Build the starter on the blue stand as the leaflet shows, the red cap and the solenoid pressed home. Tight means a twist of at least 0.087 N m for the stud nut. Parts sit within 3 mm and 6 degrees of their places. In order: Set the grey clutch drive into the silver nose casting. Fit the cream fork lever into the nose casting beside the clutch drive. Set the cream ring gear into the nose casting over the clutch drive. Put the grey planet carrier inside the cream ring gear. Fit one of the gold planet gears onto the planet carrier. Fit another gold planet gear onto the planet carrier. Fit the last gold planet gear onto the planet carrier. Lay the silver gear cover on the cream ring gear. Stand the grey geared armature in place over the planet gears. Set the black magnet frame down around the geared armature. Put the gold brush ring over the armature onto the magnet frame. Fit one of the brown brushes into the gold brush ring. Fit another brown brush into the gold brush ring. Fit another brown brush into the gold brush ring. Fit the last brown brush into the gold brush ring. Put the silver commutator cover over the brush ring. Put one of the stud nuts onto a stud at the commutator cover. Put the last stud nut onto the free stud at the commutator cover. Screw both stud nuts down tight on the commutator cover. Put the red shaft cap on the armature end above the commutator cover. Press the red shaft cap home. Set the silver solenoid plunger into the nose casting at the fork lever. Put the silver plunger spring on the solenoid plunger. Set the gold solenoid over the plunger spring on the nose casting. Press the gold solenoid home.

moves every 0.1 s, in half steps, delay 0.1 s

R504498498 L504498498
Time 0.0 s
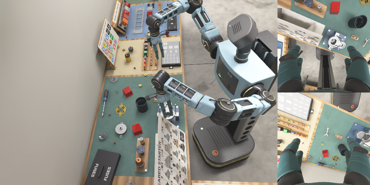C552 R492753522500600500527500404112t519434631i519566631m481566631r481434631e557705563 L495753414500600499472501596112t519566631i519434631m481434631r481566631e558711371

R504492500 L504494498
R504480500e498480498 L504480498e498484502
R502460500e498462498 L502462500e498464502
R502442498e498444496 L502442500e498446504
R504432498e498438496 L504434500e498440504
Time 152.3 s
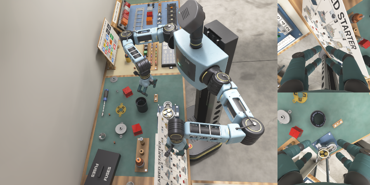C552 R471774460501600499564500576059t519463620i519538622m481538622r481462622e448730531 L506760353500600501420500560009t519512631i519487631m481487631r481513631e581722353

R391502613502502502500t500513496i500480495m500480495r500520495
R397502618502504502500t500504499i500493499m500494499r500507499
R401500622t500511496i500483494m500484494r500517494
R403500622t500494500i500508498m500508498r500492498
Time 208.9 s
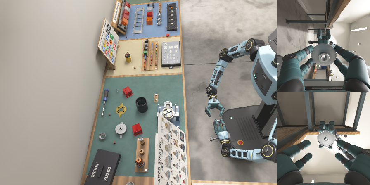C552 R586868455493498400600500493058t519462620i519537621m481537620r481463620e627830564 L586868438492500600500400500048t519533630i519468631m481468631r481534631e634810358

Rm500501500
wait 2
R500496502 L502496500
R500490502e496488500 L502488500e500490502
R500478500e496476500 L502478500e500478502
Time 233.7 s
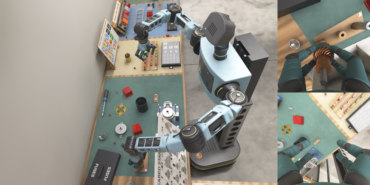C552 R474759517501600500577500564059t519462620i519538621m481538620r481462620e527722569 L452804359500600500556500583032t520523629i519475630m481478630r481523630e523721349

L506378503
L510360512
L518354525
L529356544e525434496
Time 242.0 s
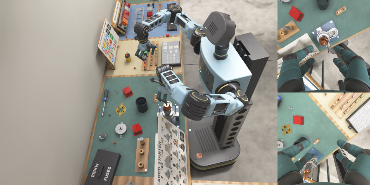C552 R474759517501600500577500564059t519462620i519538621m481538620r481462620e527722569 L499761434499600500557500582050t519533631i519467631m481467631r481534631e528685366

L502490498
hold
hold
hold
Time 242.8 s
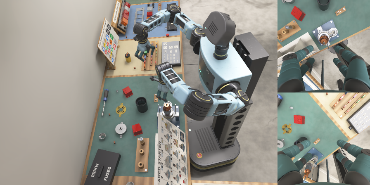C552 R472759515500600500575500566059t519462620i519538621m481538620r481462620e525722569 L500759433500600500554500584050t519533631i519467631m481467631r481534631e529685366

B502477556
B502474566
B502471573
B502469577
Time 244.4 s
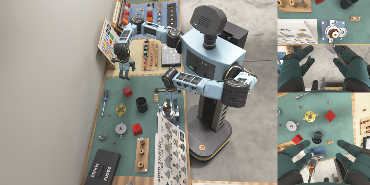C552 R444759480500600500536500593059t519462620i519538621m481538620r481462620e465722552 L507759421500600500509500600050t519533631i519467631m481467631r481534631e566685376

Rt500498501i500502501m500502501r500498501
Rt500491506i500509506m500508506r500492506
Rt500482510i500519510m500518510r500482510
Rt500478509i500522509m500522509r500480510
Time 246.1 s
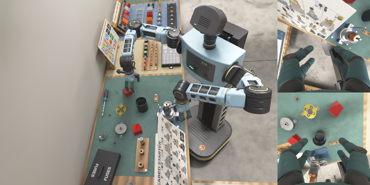C552 R449779472500600500538499593077t519453632i519546633m481546632r481453633e462725548 L519759398499600500459499591050t519533631i519467632m481467631r481534631e584686367

R531612456499504502500t500498499i500503499m500503499r500498499 L572500367500412497500e608574456
R526604465 L579500368500412497500e608592459
R519584474499502502500 L586500372498412499500e609596470
R513564484 L591500375497412497500e606594483
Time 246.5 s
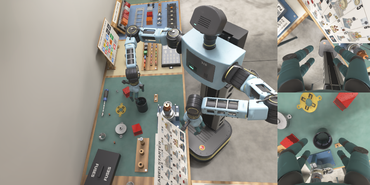C552 R454797465500600501540499592079t519452631i519547632m481547632r481453632e459730541 L529759378499600501422498562050t519533631i519467632m481467631r481534631e602695360

R508540494 L589502384497416497500e592580498
L580500392498422496500
L563500410500442497500
L547500430498460499500
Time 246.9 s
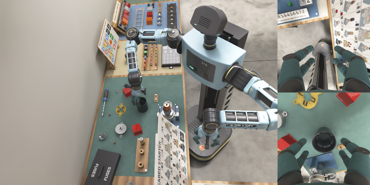C552 R455803463500600500540500592083t519450631i519550631m481550631r481450631e458732538 L544759358499600501402499518050t519533631i519467632m481467631r481534631e621711359

L528500456
hold
hold
L503498500
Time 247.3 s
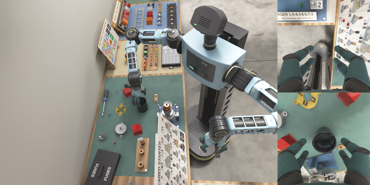C552 R455803463500600500540500592083t519450631i519550631m481550631r481450631e458732538 L547760352499600500400499510050t519533631i519467632m481467631r481534631e624713360

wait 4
L500498503
hold
hold
R503512503
R506528502498502499500
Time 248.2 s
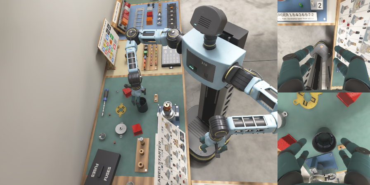C552 R455803463500600500540500592083t519450631i519550631m481550631r481450631e458732538 L547759352499600500400499510050t519533631i519467632m481467631r481534631e623713360

R506542502
R504548501
R503544503
R502536501
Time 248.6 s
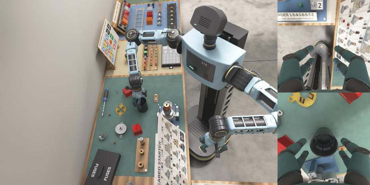C552 R455810463500600500541500591083t519450631i519550631m481550631r481450631e458734538 L547759352499600500400499510050t519533631i519467632m481467631r481534631e623713360

hold
R502510501
hold
hold
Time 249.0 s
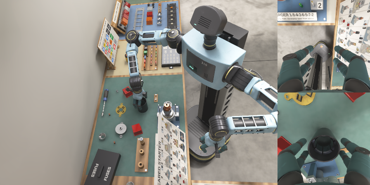C552 R456813463500600500541500591083t519450631i519550631m481550631r481450631e458736537 L547759352499600500400499510050t519533631i519467632m481467631r481534631e623713360

hold
Rt500507500i500495500m500494500r500505500
Rt500512500i500489500m500488500r500511500
Ri500489500r500511500
Rt500505500i500496500m500495500r500504500
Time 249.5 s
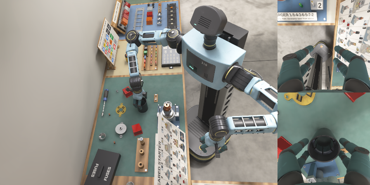C552 R456814463500600500541500591070t519458631i519544631m481543631r481456631e458736537 L547759352499600500400499510050t519533631i519467632m481467631r481534631e623713360

Rt500500501m500501500r500499500
Rt500519498i500473496m500472496r500527496
Rt500537489i500447480m500447480r500553480
Rt500548479i500435461m500434461r500565461
Rt499543482i500439467m500438466r500561467
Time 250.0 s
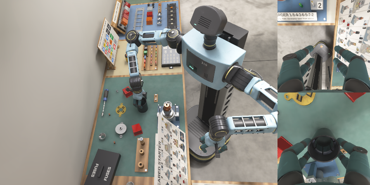C552 R455814463500600500541500591061t519462631i519539631m481540631r481461631e458736537 L547759352499600500400499510050t519533631i519467632m481467631r481534631e623713360

R503496503t499537487i500445474m500444474r500554475
R503492503t499530492i500452482m500451482r500547483
R503482503t499524495i500461489m500460489r500538489
R502468501t499517497i500471494m500469494r500528494
R501456498t498514498i500476496m500475496r500523496
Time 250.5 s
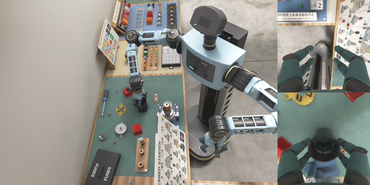C552 R456813464500600500541500591060t520463630i519540631m481541631r481461631e458736537 L547759352499600500400499510050t519533631i519467632m481467631r481534631e623713360

R503454500t498513499i500477497m500476497r500522497
R503458500t499515498i500475496m500474496r500524496
R502472501t499519497i500470493m500468493r500530494e498486499
Rt499523496i500465491m500463491r500535492
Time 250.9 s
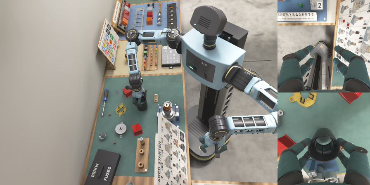C552 R456807463500600499541500591062t519462631i519540631m481541631r481460631e458734538 L547759352499600500400499510050t519533631i519467632m481467631r481534631e623713360

Rm501462490r501536491
Rm501463490r501535491
Rt499522496i501466492m501465492r501534492
R502480501t499521497i501468493m501467493r501532493
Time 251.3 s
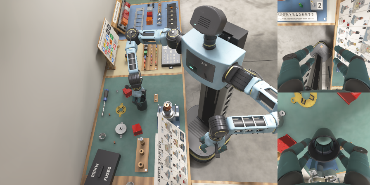C552 R455806463500600500541500591061t519462631i519539631m481541631r481460631e458733538 L547759352499600500400499510050t519533631i519467632m481467631r481534631e623713360

R503456503
R507424498t499520496i501469493m501468493r501531493
R515396494
R527376483
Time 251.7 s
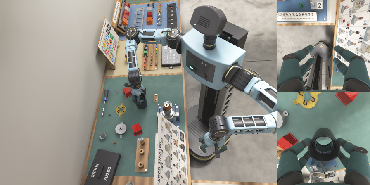C552 R456799463500600499541500591061t519462631i519539631m481541631r481460631e458731539 L547759352500600500400500510050t519533631i519467632m481467631r481534631e623713360

R543368473
R557366461501498498500
R563368454t499519497i501470494m501469494r501530494e481458441
R568370447e481450428
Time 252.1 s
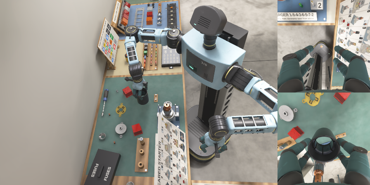C552 R462780459500600500541500591061t519462630i519539631m481541631r481460631e457727536 L547759352500600500400500510050t519533631i519467632m481467631r481534631e623713360

R571372444
R582382440
R594398438i501470493m501468493r501530494
R608424433
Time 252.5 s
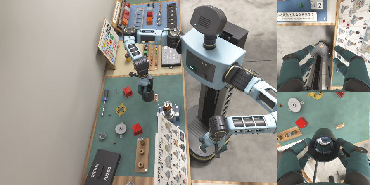C552 R473761450500600500540500591061t519462630i519540631m481541631r481460631e454719525 L547759352500600500400500510050t519533631i519467632m481467631r481534631e623713360

R621450433500498497500
R620490438
R607538448
R580578462e507518431
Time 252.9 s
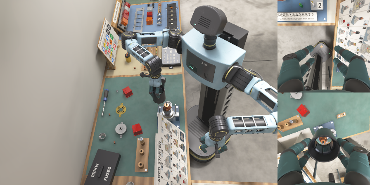C552 R491754439501600500540499592061t519462630i519539631m481541631r481460631e454713507 L547759352499600500400499510050t519533631i519467632m481467631r481534631e623713360

R548604479i501470494m501469494r501530494
R523604493i501470494m501469494r501530494
R507590501i501470493m501469493r501530494
R503562503i501470494m501468493r501530494
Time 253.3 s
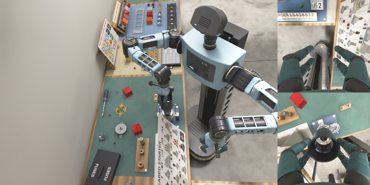C552 R499770435501600500540499592061t519462630i519539631m481541631r481460631e455717498 L547759352499600500400499510050t519533631i519467632m481467631r481534631e623713360

R502534504i501470494m501468493r501530494
Ri501470493m501468493r501530494
Ri501470493m501468493r501530494
Ri501470493m501469493r501530494
